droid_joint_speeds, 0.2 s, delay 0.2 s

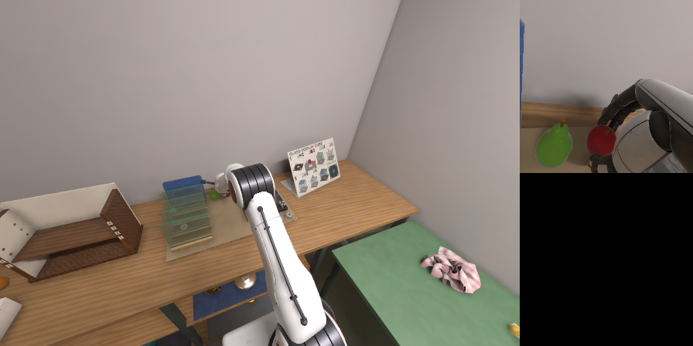R joints -6 47 84 105 -21 -62, 870 34 49, 26 10 -96, 84 -52 18, 46, tips 22 30 177, 34 97 178, 9 98 178, -14 57 88, -30 57 79. Torso joints 588. Base. Camera 25 126 791, 76 -28 -59, -35 -94 0

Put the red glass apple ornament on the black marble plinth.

[0.10, -0.35, 0.26, 0.28, -0.05, -0.25, 0.77, 0.000, 0.000, 0.000, 0.000, 0.000, 0.000, 0.000, 0.000, 0.000, -0.002, 0.002, -0.009, -0.001, 0.003, -0.008, 0.000, 0.000, 0.000, 0.00]
